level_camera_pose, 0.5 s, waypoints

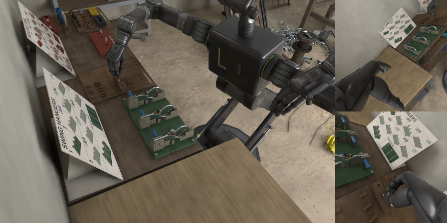R -215 783 1038, 0 100 0, -55 0 -84, 6, tips 15 37 124, 23 57 125, 6 58 125, -10 41 59, -21 41 53. L 382 549 584, 0 100 0, 98 0 22, 96, tips 15 12 123, 21 -106 124, 4 -106 125, -13 -107 122, -28 -104 102. Base. Camera 861, 2 71 71, 100 -2 0
R446696509500600500445500416006t500500500i500500500m500500500r500500500l500500500 L595637396500600500598500522096t500500500i500500500m500500500r500500500l500500500 B500500500

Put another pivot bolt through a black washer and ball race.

R458683495500600500455500411000t500506498i500496499m500497499r499501499
